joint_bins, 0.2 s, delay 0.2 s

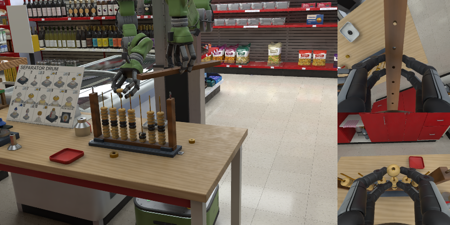R joints -34 -18 55 68 128 76 -71, 593 3 1021, 76 -5 -64, -7 -100 0, 23, tips 19 -20 147, 18 19 147, -18 13 145, -18 -11 145. L joints 5 15 68 33 112 158 -18, 585 246 1120, 0 0 -100, 56 83 0, 28, tips 18 22 146, 18 -22 146, -18 -22 146, -18 22 146. Torso joints 829. Base. Camera 1817 652 1372, -89 -33 -31, -34 94 -5

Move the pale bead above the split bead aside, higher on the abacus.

128 129 126 127 128 125 131 18 128 128 128 128 128 128 128 128 128 128 128 128 128 128 128 128 128 128 128 26 128 128 128 128 128 128 128 128 128 128 128 128 128 128 128 128
